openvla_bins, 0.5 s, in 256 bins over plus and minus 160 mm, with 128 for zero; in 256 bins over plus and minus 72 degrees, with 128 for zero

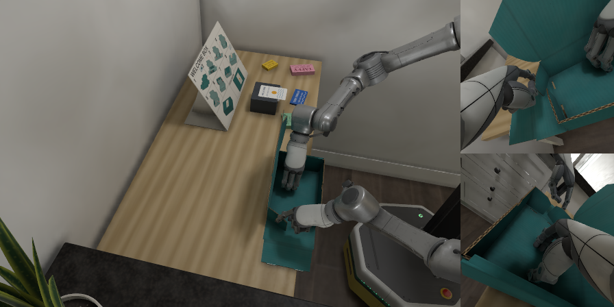R 225 93 1260, -5 66 75, -27 72 -65, 51, tips 13 17 134, 25 84 135, 6 84 135, -11 85 131. L 217 229 1097, -6 60 79, 99 11 -1, 0, tips 27 -85 102, 31 -120 130, 5 -44 70, -11 -40 63. Base. Camera 1806, 0 -66 -75

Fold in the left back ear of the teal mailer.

128 128 128 128 128 128 144 128 127 128 128 129 128 128 128 128 128 128 128 118 87 162 122 146 147 0 128 128 128 127 129 129 128 128 128 128 128 128 128 128 128
